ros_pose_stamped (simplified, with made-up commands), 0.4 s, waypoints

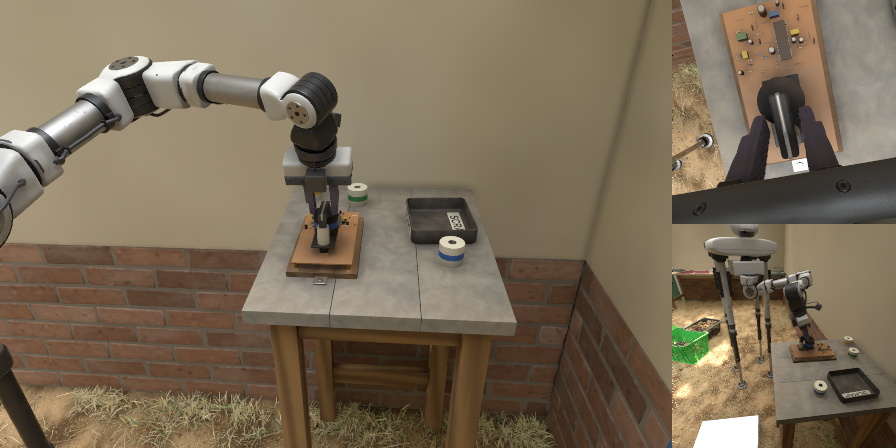R 760 98 110, 13 31 -94, 93 -36 1, 29. Camera 590 -670 496, 21 85 -47, 97 -26 -3
pose: {position: {x: 0.7599, y: 0.0977, z: 0.1104}, orientation: {x: -0.811, y: -0.560, z: -0.143, w: 0.094}}
gripper: {position: 0.0289}

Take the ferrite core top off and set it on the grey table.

pose: {position: {x: 0.7597, y: 0.0976, z: 0.1042}, orientation: {x: -0.812, y: -0.558, z: -0.143, w: 0.093}}
gripper: {position: 0.0264}
